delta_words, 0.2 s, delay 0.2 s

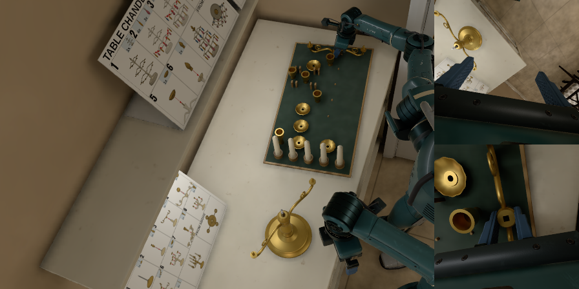R 153 1601 1293, -25 96 7, 27 0 96, 27. L 52 1107 341, 0 100 0, 22 0 -98, 110. Base. Camera 1626, -18 85 49, 98 21 0

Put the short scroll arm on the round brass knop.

R left 5 up 58 near 14 ccw 3 close 26 L right 0 B500500500
